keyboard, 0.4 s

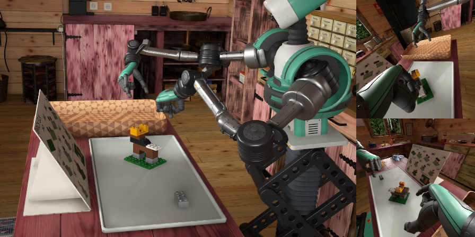R -138 499 1798, 48 79 -39, -65 2 -76, 54, tips 15 0 124, 15 94 125, 6 43 74, -10 40 66, -22 39 59. L -2 507 1545, 4 96 28, 80 14 -59, 0, tips 22 -44 81, 17 -48 125, 6 -43 75, -10 -41 66, -23 -39 60. Base. Camera 711, 1 32 95, 100 -4 0

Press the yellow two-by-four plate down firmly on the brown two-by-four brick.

R> x1 L> z14 thumb -5 19 38 index 0 -36 4 middle -1 -13 33 ring 0 -1 23 little 0 3 13
